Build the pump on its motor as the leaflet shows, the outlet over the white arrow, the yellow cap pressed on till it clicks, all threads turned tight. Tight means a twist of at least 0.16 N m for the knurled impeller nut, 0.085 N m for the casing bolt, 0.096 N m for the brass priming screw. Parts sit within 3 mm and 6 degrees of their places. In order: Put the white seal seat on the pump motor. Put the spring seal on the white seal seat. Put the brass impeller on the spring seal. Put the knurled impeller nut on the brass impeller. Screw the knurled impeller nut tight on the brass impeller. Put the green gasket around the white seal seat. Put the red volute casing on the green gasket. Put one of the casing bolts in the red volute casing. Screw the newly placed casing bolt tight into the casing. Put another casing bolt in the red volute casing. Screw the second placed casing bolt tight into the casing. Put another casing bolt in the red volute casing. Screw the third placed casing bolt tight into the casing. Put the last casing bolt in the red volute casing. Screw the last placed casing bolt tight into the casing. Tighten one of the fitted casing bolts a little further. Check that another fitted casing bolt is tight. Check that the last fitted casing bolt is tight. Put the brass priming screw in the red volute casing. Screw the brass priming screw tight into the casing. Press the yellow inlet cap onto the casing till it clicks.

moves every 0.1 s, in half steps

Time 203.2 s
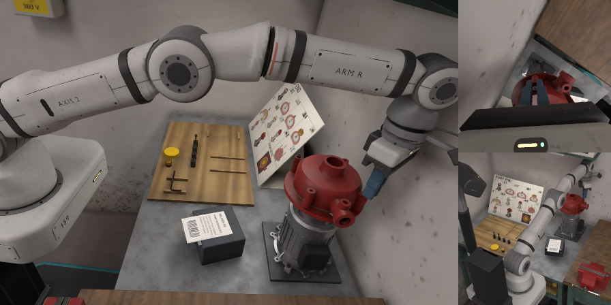C535 R580586352500600500415500447008e489534359

R493498497500618500500
R494498499500610500510
R496498499500570500505
hold
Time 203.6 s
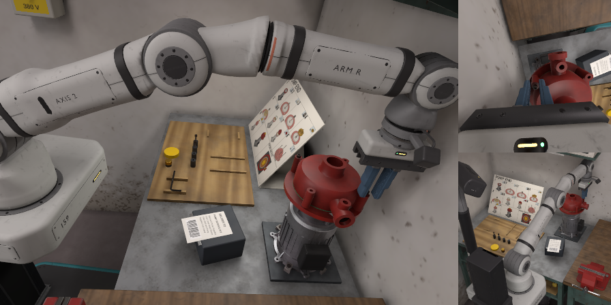C535 R579586352500600500400500508014e487531359

hold
R500500500500492500500
R502500500500450500500
R504500501500406500500
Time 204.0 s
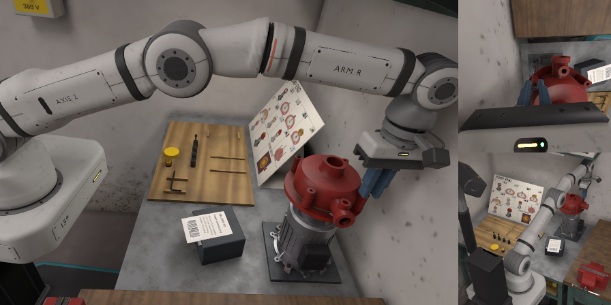C535 R580586352500600500401500483013e488532359

R506500503500386500500
R506498503500382500500
R503500505500380500500
R501500504500380500500
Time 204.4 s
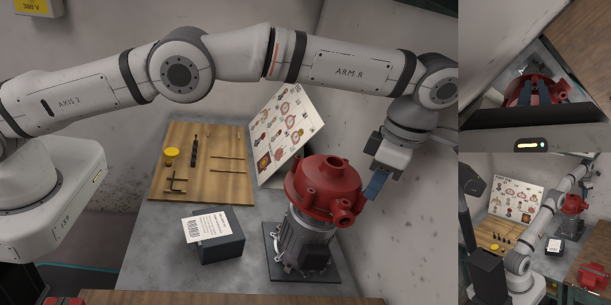C535 R581586353500600500451500413013e489534359

R501500506500382500500
R501500506500390500487
R501500504500432500500
R500498500500476500500
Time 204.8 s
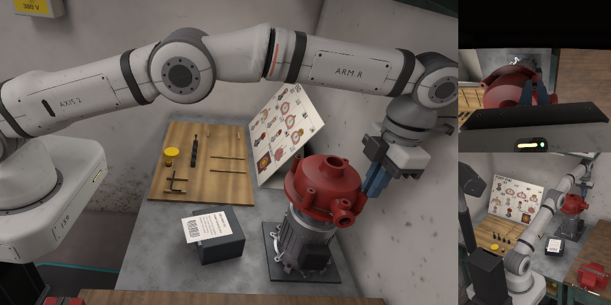C535 R581586354500600501513501401009e489535360

hold
R499498496500508500500
R499498494500550500500
R500498492500596500500
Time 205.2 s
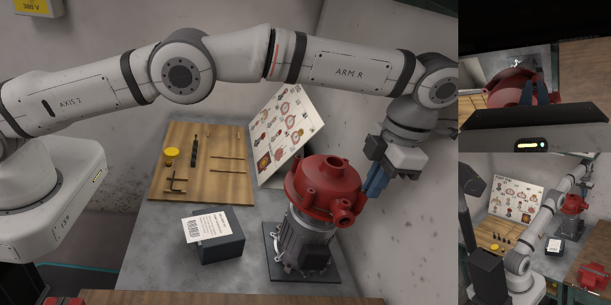C535 R581586354500600501489501401009e489535360

R498498491498616500500
R496498491498620500500
R495498493500620500500
R495498495500620500500
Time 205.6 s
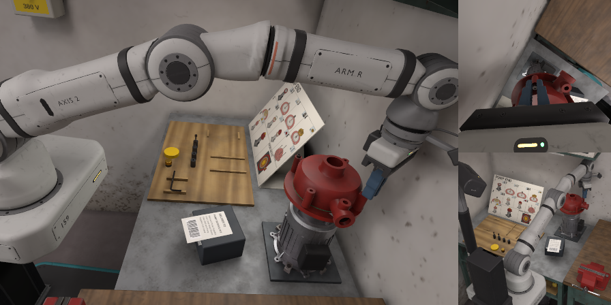C535 R580586352500600500415500447008e488533359

R494498497500620500500
R494498497500610500510
R496498499500568500505
R498498498500526500500
